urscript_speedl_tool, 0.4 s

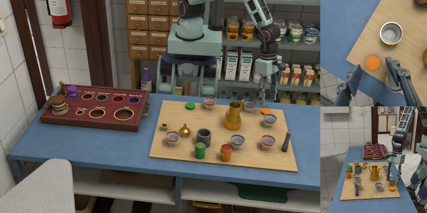R 456 816 1205, 11 98 -16, -79 -1 -61, 60. Base. Camera 904, 0 58 82, 100 0 0

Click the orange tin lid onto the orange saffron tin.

speedl(in_tool([-0.004, -0.012, 0.062, 0.02, 0.00, -0.03]), a=5)
rq_move(145)
set_base([0.000, 0.000, 0.000])
